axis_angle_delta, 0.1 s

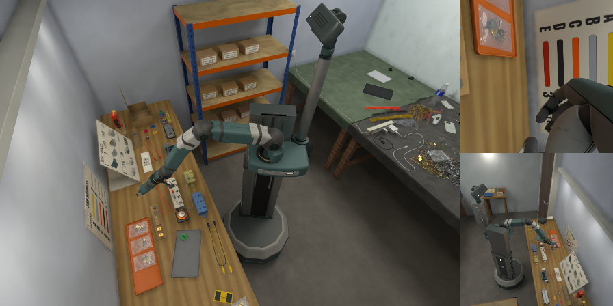R 182 -702 121, -39 -47 -79, 77 -64 0, 14, tips 17 27 106, 17 67 108, 6 44 75. Base. Camera 911 -132 1311, -66 -6 -75, -9 100 0

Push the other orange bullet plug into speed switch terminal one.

position: 0.0 0.0 0.0; rotation: 0.07 -0.97 -0.24 0.1; gripper: 1.4; thumb: 0.0 0.0 0.0; index: 0.0 0.0 0.0; middle: 0.0 0.0 0.0
base: -4.9 0.0 -0.1
